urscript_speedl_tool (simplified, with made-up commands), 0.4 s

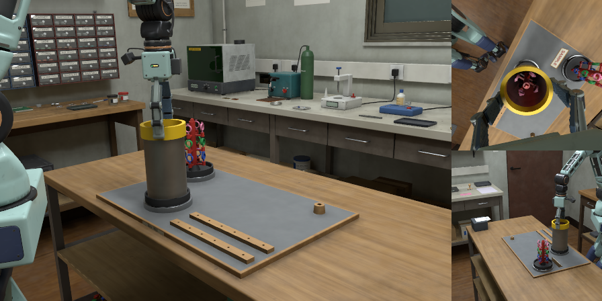R -158 220 1054, 0 100 0, 6 0 100, 108. Base. Camera 429, -1 26 97, 100 3 0

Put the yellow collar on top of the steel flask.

speedl(in_tool([0.000, 0.000, 0.001, 0.00, 0.00, 0.00]), a=5)
rq_move(7)
set_base([0.000, 0.000, 0.000])
